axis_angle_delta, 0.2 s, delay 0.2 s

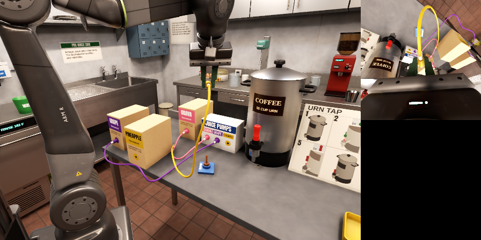R 462 93 1263, 16 39 -91, -93 38 0, 17. Camera 182 -461 1396, 29 88 -38, 94 -33 -4

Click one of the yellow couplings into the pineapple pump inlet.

position: 0.6 -0.7 0.3; rotation: -0.76 -0.05 0.65 0.5; gripper: 0.0
